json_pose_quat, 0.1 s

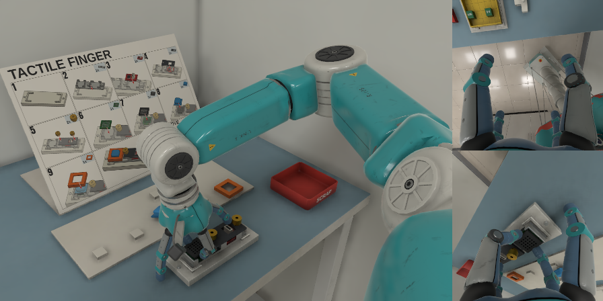R 311 -466 40, -15 -19 -97, 78 -62 0, 27, tips 0 -20 123, 76 0 122, 0 20 123, -75 0 121. L 416 -49 260, 0 0 -100, 0 -100 0, 126, tips 0 73 123, 73 0 123, 0 -73 123, -73 0 123. Camera 208 36 536, 10 -85 -51, -99 -14 4
{"right": {"position": [0.311, -0.466, 0.040], "rotation": [0.054, 0.895, 0.430, -0.108], "gripper": 0.027, "thumb": [0.000, -0.020, 0.123], "index": [0.076, 0.000, 0.122], "middle": [0.000, 0.020, 0.123], "ring": [-0.075, 0.000, 0.121]}, "left": {"position": [0.416, -0.049, 0.260], "rotation": [0.000, -1.000, 0.000, 0.001], "gripper": 0.126, "thumb": [0.000, 0.073, 0.123], "index": [0.073, 0.000, 0.123], "middle": [0.000, -0.073, 0.123], "ring": [-0.073, 0.000, 0.123]}}

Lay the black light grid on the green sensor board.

{"right": {"position": [0.312, -0.466, 0.032], "rotation": [0.056, 0.894, 0.430, -0.109], "gripper": 0.012, "thumb": [0.000, -0.011, 0.118], "index": [0.075, 0.000, 0.122], "middle": [0.000, 0.006, 0.117], "ring": [-0.075, 0.000, 0.122]}}
